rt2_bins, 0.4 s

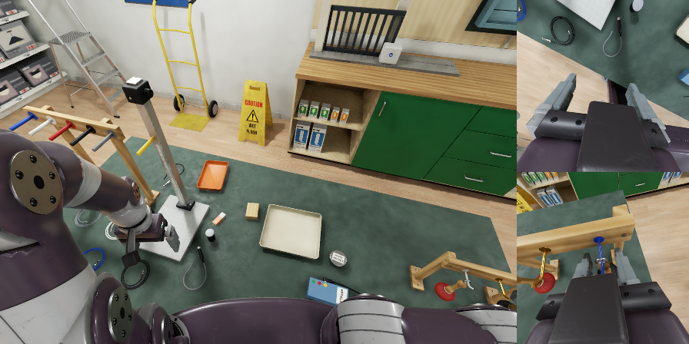R 153 -763 169, 76 -29 -58, -35 -94 1, 44. L 286 251 315, 0 0 -100, 0 -100 0, 94. Base. Camera 18 -5 900, 66 -2 -75, -4 -100 0

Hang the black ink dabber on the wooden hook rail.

0 123 131 129 128 128 128 131 128 128 128 128 128 128 0 128 128 128
